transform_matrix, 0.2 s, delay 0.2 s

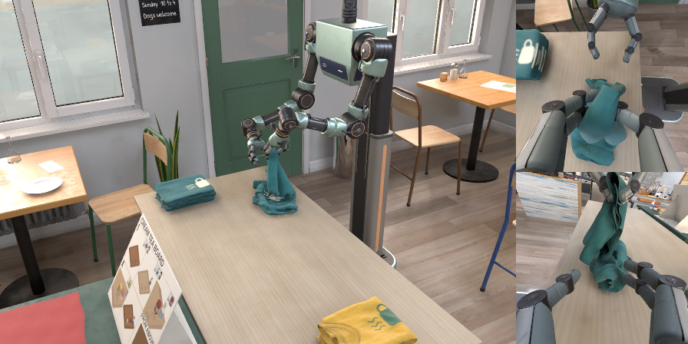R 462 -33 116, 6 92 -40, 98 3 21, 61, tips 0 -39 146, 12 39 146, -12 38 147. L 472 91 195, 9 -50 -86, -100 -4 -9, 3, tips 0 9 142, 12 -10 145, -12 -11 145. Base. Camera 1234 1840 1035, -33 -84 -43, -92 38 -4
right matrix: -0.206 0.977 0.055 0.462 0.400 0.032 0.916 -0.033 0.893 0.211 -0.397 0.116; gripper: 0.061; thumb: 0.000 -0.039 0.146; index: 0.012 0.039 0.146; middle: -0.012 0.038 0.147
left matrix: -0.011 -0.996 0.093 0.472 -0.867 -0.037 -0.497 0.091 0.498 -0.086 -0.863 0.195; gripper: 0.003; thumb: 0.000 0.009 0.142; index: 0.012 -0.010 0.145; middle: -0.012 -0.011 0.145
base: 0.000 0.000 0.000

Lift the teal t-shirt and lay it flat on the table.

right matrix: -0.205 0.977 0.055 0.464 0.405 0.034 0.914 -0.033 0.891 0.210 -0.403 0.117; thumb: 0.000 -0.040 0.146; index: 0.012 0.038 0.146
left matrix: -0.012 -0.995 0.095 0.471 -0.865 -0.037 -0.500 0.091 0.501 -0.088 -0.861 0.197; gripper: 0.000; thumb: 0.000 -0.008 0.133; index: 0.012 0.004 0.139; middle: -0.012 0.003 0.139
